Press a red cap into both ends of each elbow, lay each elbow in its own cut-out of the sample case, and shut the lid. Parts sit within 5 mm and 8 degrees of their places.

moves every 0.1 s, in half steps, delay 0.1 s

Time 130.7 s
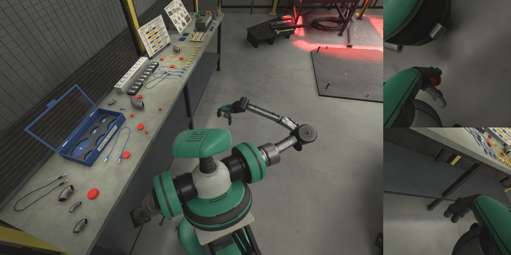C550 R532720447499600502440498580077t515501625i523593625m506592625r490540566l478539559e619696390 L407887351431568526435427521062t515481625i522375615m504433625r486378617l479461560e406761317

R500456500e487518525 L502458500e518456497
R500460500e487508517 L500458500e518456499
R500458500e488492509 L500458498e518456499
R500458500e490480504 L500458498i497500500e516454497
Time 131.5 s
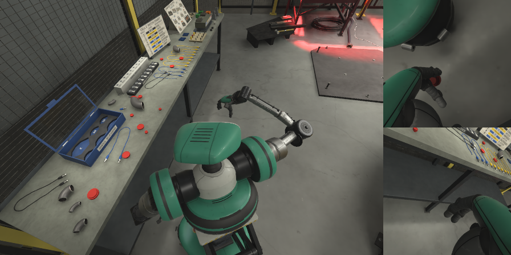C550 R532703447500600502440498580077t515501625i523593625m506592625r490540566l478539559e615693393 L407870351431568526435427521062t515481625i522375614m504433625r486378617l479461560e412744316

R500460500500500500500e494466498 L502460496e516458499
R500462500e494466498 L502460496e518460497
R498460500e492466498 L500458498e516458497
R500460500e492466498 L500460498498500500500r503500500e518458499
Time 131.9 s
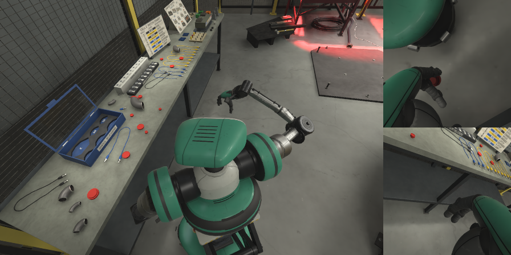C550 R531693448500600501440499580077t515501625i523593625m506592625r490540566l478539559e613684393 L407860350431568526435427521062t515481625i522375614m504433625r486378617l479461560e416732315

R500468500498500500500e494466496 L502466496e524464501
R500476502e498466492 L502474496e532468507
R498486502e498478496 L502484496e524480505
Le510494500
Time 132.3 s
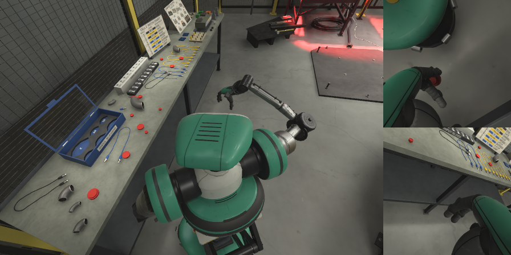C550 R531688448499600500440499580077t515501625i523593625m506592625r490540566l478539559e612678392 L408855349431568526435427521062t515481625i522375614m504433625r486378618l479461560e422726316

R500502500
hold
L500498500
hold
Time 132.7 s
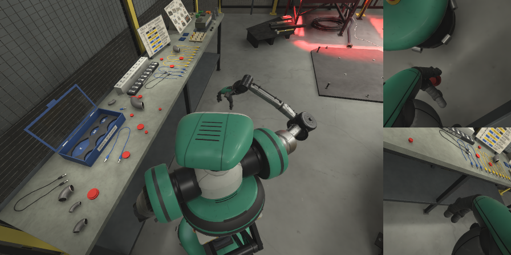C550 R531688448500600500440500580077t515501625i523593625m506592625r490540566l478539559e613678391 L408855349431568525435427522062t515481625i522375614m504433625r486378618l479461560e422726315

hold
R496500500494504500500t500499500i500499500m500499500 L504484506500498498500r503499500
R492502500488508501500t500505500i500493500m500493500 L511464512
R488504499480514503500t500510500i500488500m500488500 L519440517500498496500
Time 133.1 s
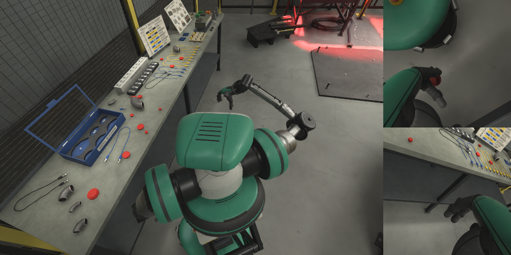C550 R531689448499600497442502581076t515500625i523592625m506592625r490540566l478539559e612678392 L409853350432569525435427521062t515481625i522375614m504433625r486377618l479461560e420726315

R486506497474520505500t500510500i500488500m500488500 L527422521500498494500
R484506495470522507500t500510500i500489500m500490500 L531410527500498494500
R484508495468522507500t500509500i500495500m500495500 L533406529498498494500
R482510497468524507500t500501500 L533404529498498494500
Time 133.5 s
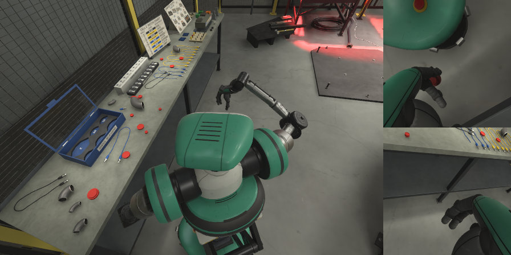C550 R527690446492597476455518588047t515514625i523577625m506577625r490540566l478539559e605682398 L416833355435572523431431521062t515481625i522375614m504433625r486378618l479461560e406716308

R482510497468524507500t501514498i500492499m500491498r500500499l500500499 L533404529500496494500
R484510495468522507500t500502500i500499500m500499500r500500501l500499500 L533406529500496494500
R484510495468522507500t500510498i500495499m500496499r499500500 L533406527500496494500
R484510495468522507500t499497501i500503501m500504501r500500501 L531406529498496492500
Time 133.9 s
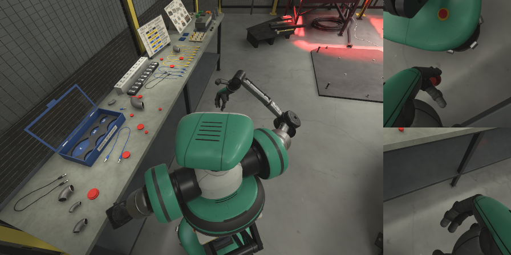C550 R523692444480588456469537588037t516521624i523573625m506573625r490540566l478539559e600685401 L423813360438576522427435520062t515481625i522375614m504433625r486378618l479461560e398708305

R484510497468522507500t499497500i500502500 L531406531498496492500
R484512495468524507500 L531406533498496490500
R484512495468524507500t500498500 L531404533499494488500
R486512495468522507500e498498502 L529404533497494484500
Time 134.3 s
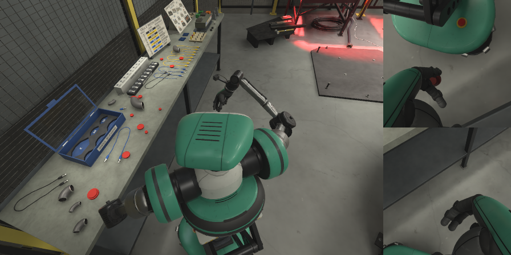C550 R519694443468576443480553582041t515519624i523575625m506575625r490540566l478539559e597687402 L429796365443580520422440519062t515481625i522375614m504433625r486378618l479461560e395704306

R484510493468522507500e502494502 L532406535497494482500
R484510493468524507500e498502500 L530406537497492482500
R484512493468524507500 L530406537497492480500
R486512493468522507500 L528406539497492478500
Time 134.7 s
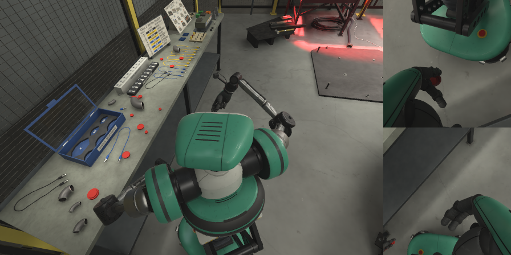C550 R515697441452556433490573568042t515518624i523575625m506575625r490540566l478539559e596688402 L437774373455588515413453516062t515481625i522375614m504433625r486378618l479461560e391698309

R486512493468522507500 L526406539497490476500
R484512493468522507500 L526406539497490474500
R484512493468522507500 L526406539497490474500
R484514491468522507500 L528406541497490474500
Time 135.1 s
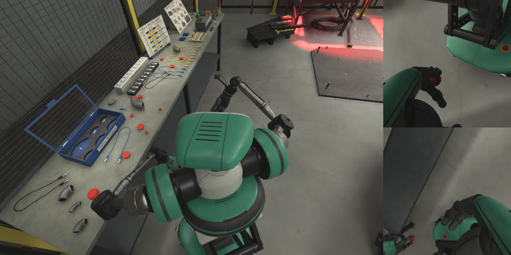C550 R511698440439539431495585553042t515518624i523575625m506575625r490540566l478539559e595691402 L442757380468594511406467512062t515481625i522375614m504433625r486378618l479461560e390696312

R486514491468524507500 L528406541495490472500
R486512491468524507500 L526408541495490472500
R484512489468522507500 L526410541497490472500e502492536
R484512489468522507500 L526414545497490470500
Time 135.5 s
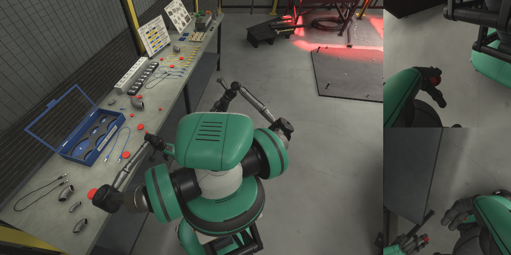C550 R507701438426520436497595532042t515518624i523575625m506575625r490540566l478539559e595695399 L449737388487599507401486506062t515481625i522375614m504433625r486378618l479461560e390694318

R484512489468522507500 L526418549497488466500
R484512489468524507500 L524428555494486462500r503499499
R484512489468524507500e503526476 L523442559494486460500
R484512489468522507500 L521456561496486458500
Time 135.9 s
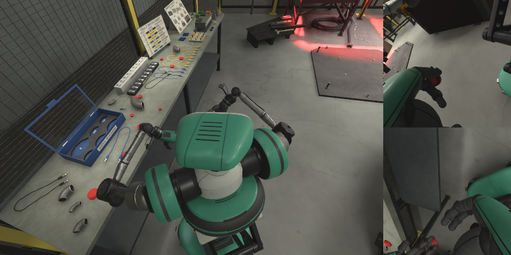C550 R502703436414499449495600507042t515518624i523575625m506575625r490540566l478539559e597700394 L456719400515599502401515496062t515481625i522375614m504433625r487380619l479461560e392695328

R484512489468522507500 L519468559496484456500r502496497
R484512489468522507500 L517480559494484456500i498501501r502494496
R483512487468522509500 L515486559494484458500i498502501
R483512487468524509500 L514492557496486458500r502494496
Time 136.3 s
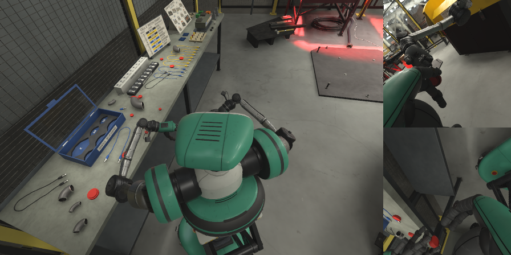C550 R498705434407484466488598484042t515518624i523575625m506575625r490540566l478539559e598705388 L460714413545589501412545483062t515481625i522376615m504433625r487379619l479461560e398701334

R484510489470522507500 L512498554496486460500
R488508491476516505500 L510502544497488470500
R492504492484510503500 L507502530497492480500i498500500r502497498
R496502496492506502500 L503500514500496490500
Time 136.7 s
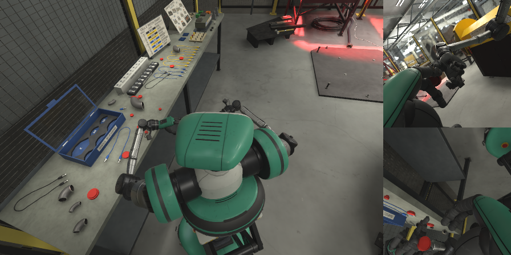C550 R495707433405475482481593469042t515518624i523575625m506575625r490540566l478539559e599708384 L463713423565576503427563475061t515481625i522376615m504433625r487378618l479461560e405706338

hold
Lr502498499
hold
Lr502499499
